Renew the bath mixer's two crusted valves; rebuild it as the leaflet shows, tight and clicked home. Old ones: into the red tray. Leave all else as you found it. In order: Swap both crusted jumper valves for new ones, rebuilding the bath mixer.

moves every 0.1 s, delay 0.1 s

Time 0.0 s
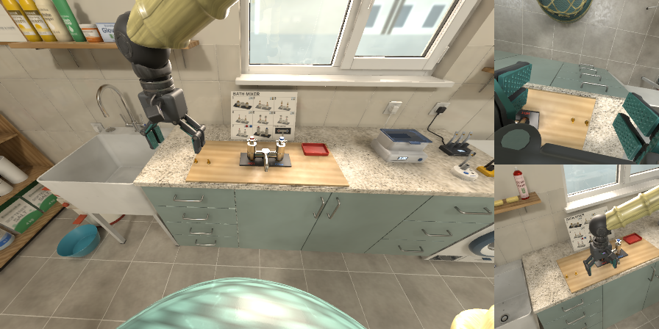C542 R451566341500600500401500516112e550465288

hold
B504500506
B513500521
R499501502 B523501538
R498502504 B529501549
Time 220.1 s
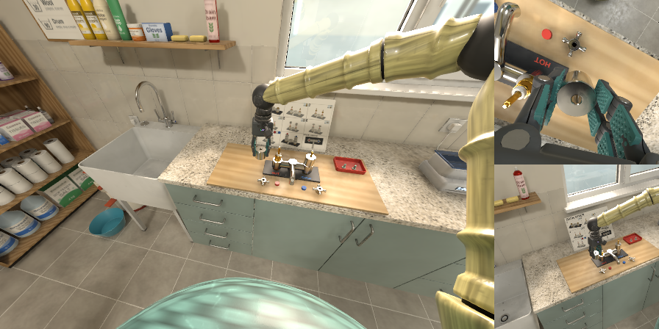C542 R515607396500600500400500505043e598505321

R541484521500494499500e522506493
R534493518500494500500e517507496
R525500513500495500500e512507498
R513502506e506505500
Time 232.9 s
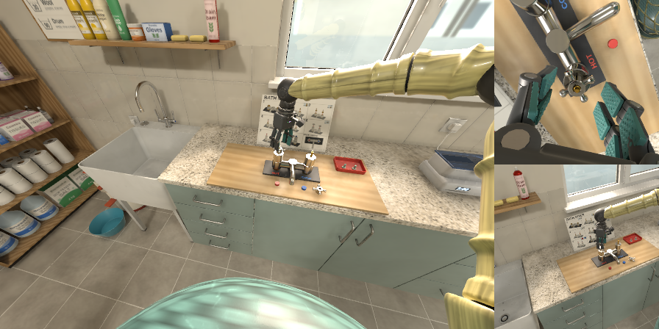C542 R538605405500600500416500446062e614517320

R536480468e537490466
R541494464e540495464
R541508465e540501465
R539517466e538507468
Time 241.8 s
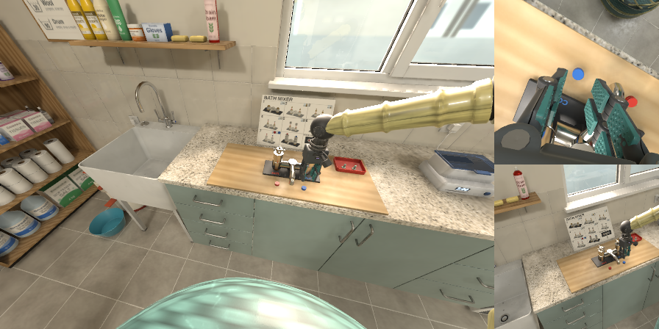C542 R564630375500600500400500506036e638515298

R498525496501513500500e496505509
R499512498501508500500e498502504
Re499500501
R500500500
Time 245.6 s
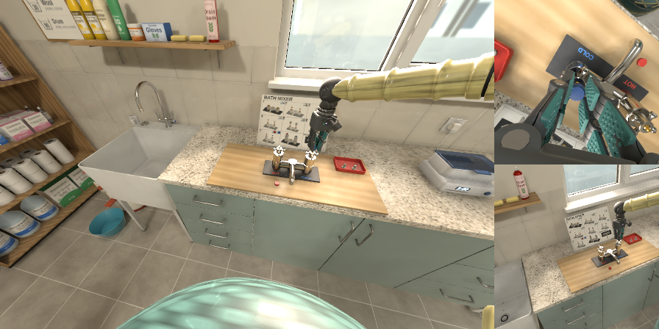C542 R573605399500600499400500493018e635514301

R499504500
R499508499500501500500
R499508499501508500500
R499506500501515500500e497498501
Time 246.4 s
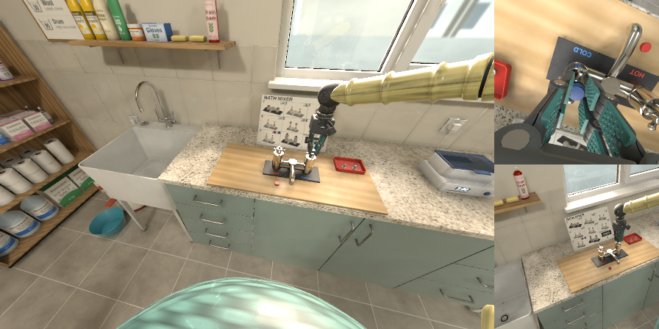C542 R573609399500600500402500518018e633512302

hold
hold
R500506500
R500508500
R500511500
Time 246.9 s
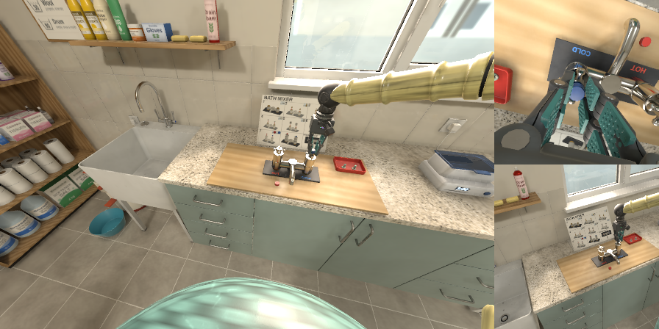C542 R573609399500600501402500522018e633512302

R500514500
hold
hold
R499509500
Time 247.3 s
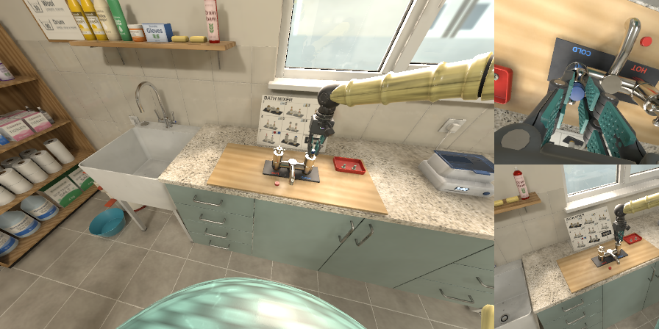C542 R573609399500600501402500522018e633512303

R499504500
R499500500
R499497500
R499496500
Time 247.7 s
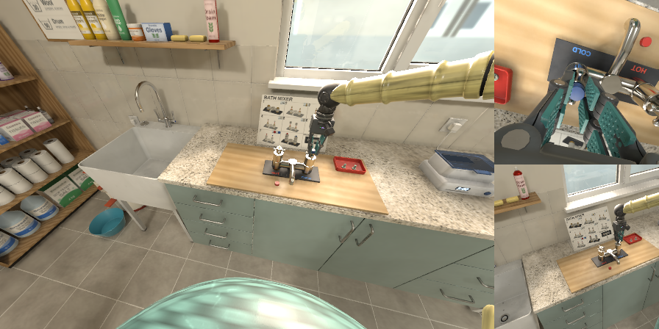C542 R573609398500600500402500522018e632511302

hold
hold
R499496500500500500518
hold
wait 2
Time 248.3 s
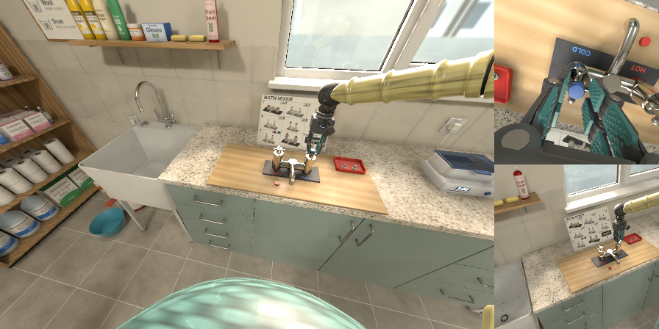C542 R573608399500600501402500522036e632511301

hold
hold
hold
R499494500e501501499
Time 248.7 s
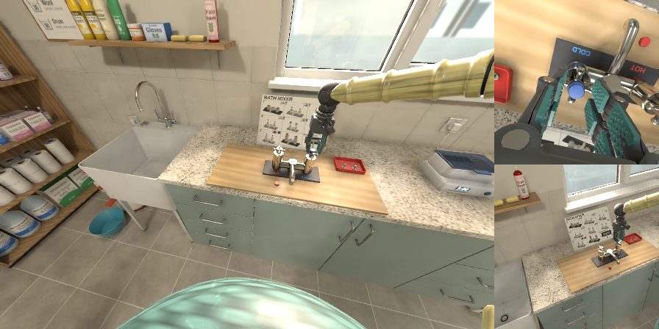C542 R573608398500600500402500522036e632511301

R497488499e501498498
R486485493e496492498
R472485486e490487499
R460490482e485486501
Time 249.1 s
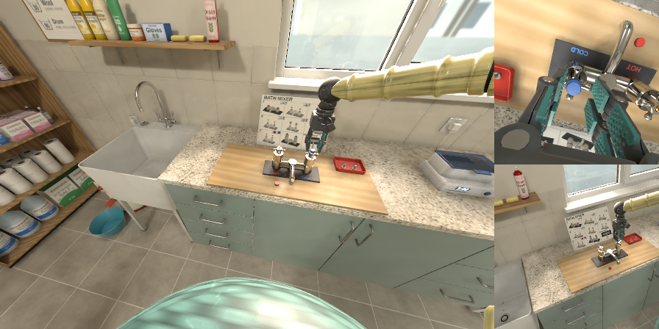C542 R570604397500600500402500522036e632510301

R455495480e482487504
R455506479e482491508
R458516480e482494511
R462527482e482499515
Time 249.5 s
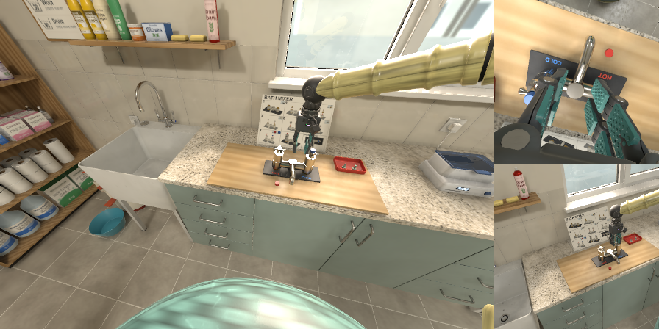C542 R552602389500600501402500522036e625504302

R467535485e482505518
R474541488e485510520
R481545490e487513521
R487545493e488515520
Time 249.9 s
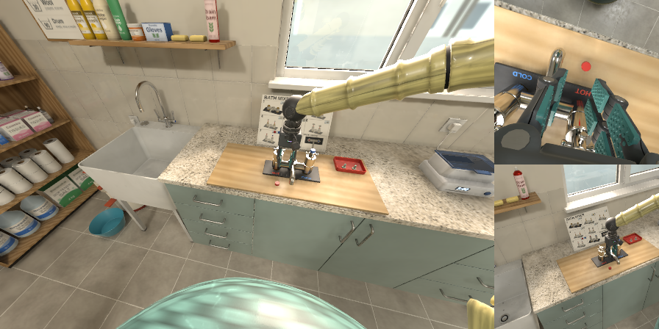C542 R537619382500600500402500522036e615506312

R492545496e490517519
R495537498e493516515
R498526499e496512511
R500513499
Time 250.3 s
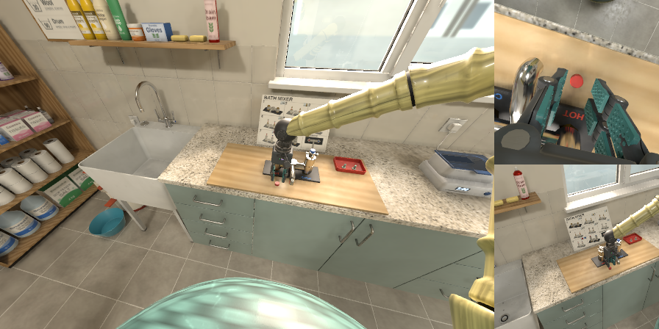C542 R534635380500600500402500522036e612512318

R500503499
hold
hold
R500504500
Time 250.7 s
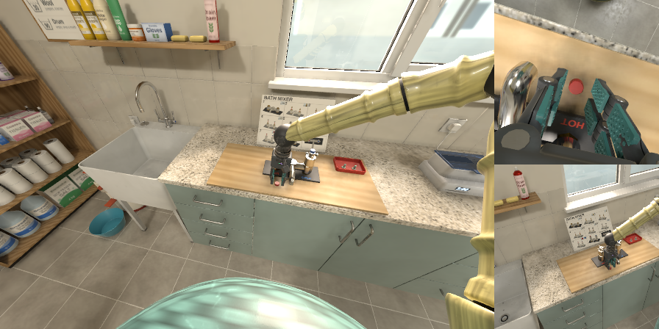C542 R534639380500600500402500522036e612513319

R500509499
R499511499
R499509500
R500506500
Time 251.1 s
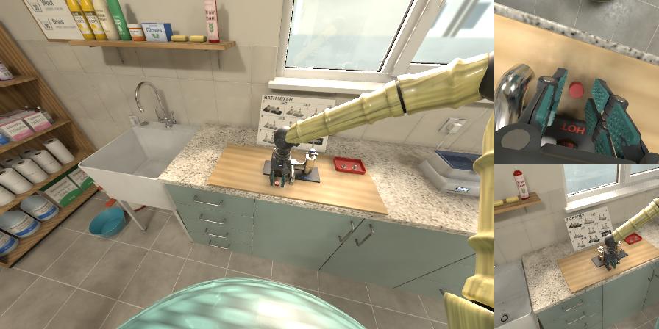C542 R533642380500600500402500522036e611514321

R501503500
R500501500
hold
R500500500500500500464
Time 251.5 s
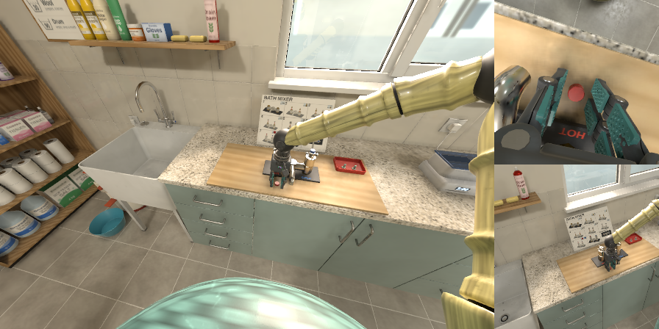C542 R533644380500600500402500522036e610515321

hold
hold
hold
hold
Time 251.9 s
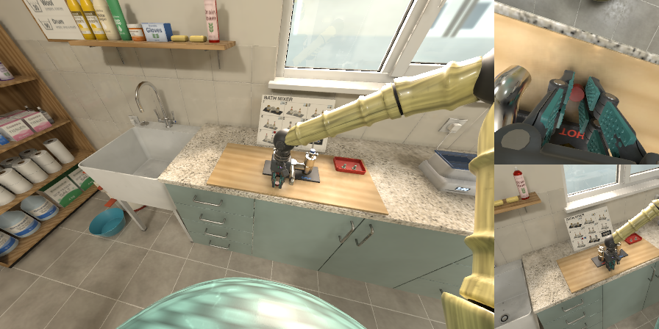C542 R534644380500600500402500522018e611515321

hold
R499496500
R499490500e503498497
R500479502500498499500e505494493
R501470504500495500500e506490489
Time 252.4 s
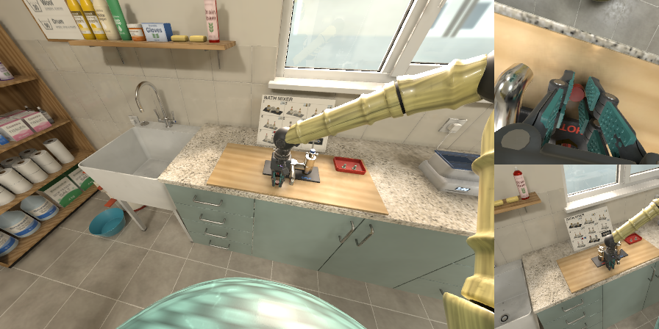C542 R534641380500600500402500521018e611515321

R500460506500494500500e507488487
R500455509500494500500e507488487
R501453513499493500500e505488488
R501454517499493500500e503491491
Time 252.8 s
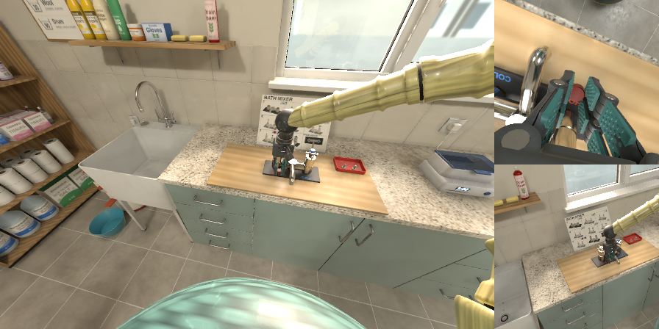C542 R534623383500600501401500512018e614509315

R501457523500493500500e500494496
R502462529500493500500e496498501
R504476535500493500500e493505508
R504489538500493499500e490511514
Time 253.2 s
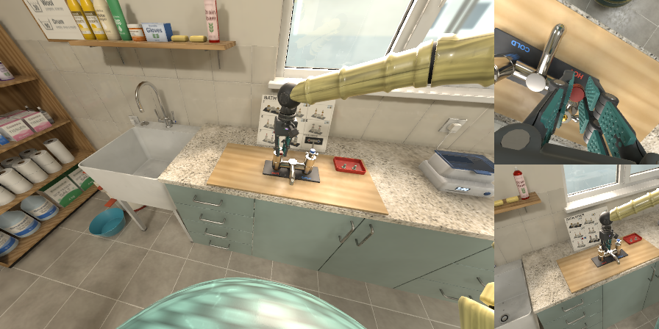C542 R535605394499600500400499502018e615506313

R503500532500494499500e491512515
R501505523501495500500
R500504511501497500500
R500501503
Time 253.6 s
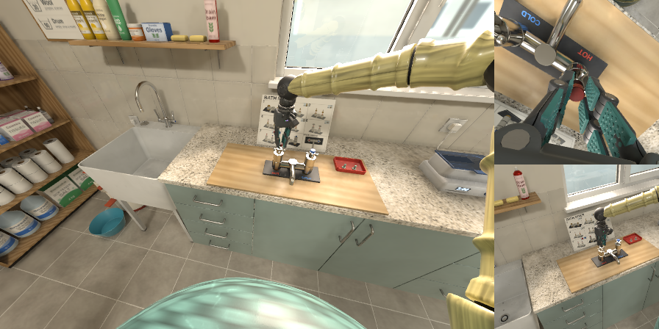C542 R536605406500600500400500493018e611511318

hold
hold
R499504499
R499508499500501500500
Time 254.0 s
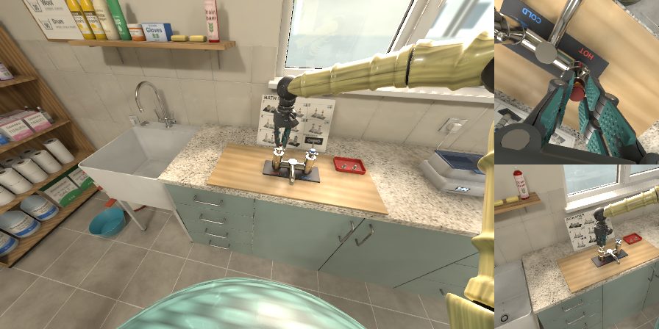C542 R536605407500600500400500493018e611512319

R500508499500508500500
R500506500500515500500
R499505500500519500500e496497500
R499505499500518500500e496498500
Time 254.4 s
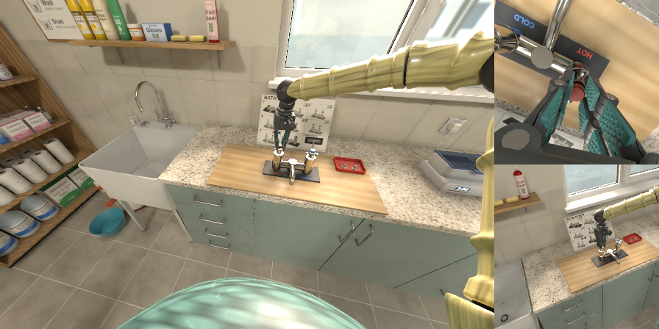C542 R536608406500600500400500508018e609511320

R500503500500511500500
hold
hold
R500505500
R500508500
